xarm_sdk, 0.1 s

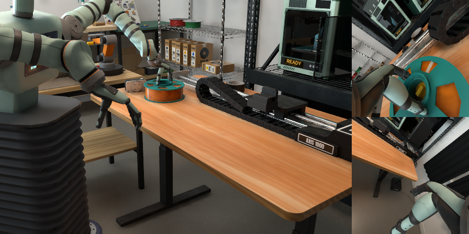R 516 -297 933, -1 0 -100, 98 19 -1, 81, tips 13 -11 103, 17 87 105, 3 90 105. L 389 576 818, -1 2 -100, -50 -87 -1, 77, tips 13 4 104, 18 -85 106, 3 -85 105. Base. Camera 869 -1106 1273, -23 91 -34, 97 24 0
right.set_servo_cartesian([515.7, -296.9, 933.1, -179.6, -0.2, 101.1])
right.set_gripper_position(850)
right.move_thumb(13.0, -10.8, 103.2)
right.move_index(17.4, 87.4, 104.8)
right.move_middle(3.2, 90.2, 105.0)
left.set_servo_cartesian([389.0, 575.6, 818.1, -179.2, 1.4, -29.8])
left.set_gripper_position(807)
left.move_thumb(12.6, 4.3, 104.4)
left.move_index(17.8, -84.8, 105.6)
left.move_middle(3.2, -84.9, 105.2)
base.move(0.0, 0.0, 0.0)

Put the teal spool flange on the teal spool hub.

right.set_servo_cartesian([515.8, -296.8, 933.0, -179.7, -0.2, 101.0])
right.move_thumb(13.5, -10.9, 103.3)
right.move_index(18.1, 89.2, 104.6)
left.set_servo_cartesian([389.1, 575.7, 815.4, -179.2, 1.4, -29.8])
left.set_gripper_position(646)
left.move_thumb(13.6, -20.7, 105.4)
left.move_index(16.9, -67.7, 107.5)
left.move_middle(4.5, -78.0, 105.4)
base.move(-0.1, 0.0, 0.0)
